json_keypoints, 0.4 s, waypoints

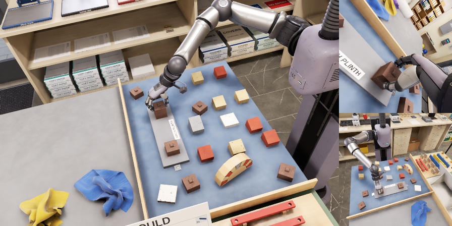R 626 -159 65, 1 0 -100, 100 0 1, 46, tips 12 8 105, 20 67 105, 5 67 105, -9 36 47. Base. Camera 699 636 868, -10 -68 -73, -96 25 -10
{"arm": {"points": [624.9, -159.4, 185.3, 592.7, -159.7, 65.1, 658.3, -159.3, 65.5], "thumb": [12.2, 8.4, 104.6], "index": [20.2, 66.6, 105.3], "middle": [5.3, 66.6, 105.4], "ring": [-9.0, 35.5, 47.2]}, "base": [0.0, 0.0, 0.000]}

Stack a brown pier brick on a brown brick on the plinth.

{"arm": {"points": [613.4, -157.7, 219.4, 573.5, -157.7, 99.3, 654.4, -158.2, 99.6], "thumb": [12.3, 2.2, 104.6], "index": [20.2, 75.4, 105.3], "middle": [5.3, 75.5, 105.4], "ring": [-9.0, 34.5, 51.2]}, "base": [0.3, 0.4, 0.000]}
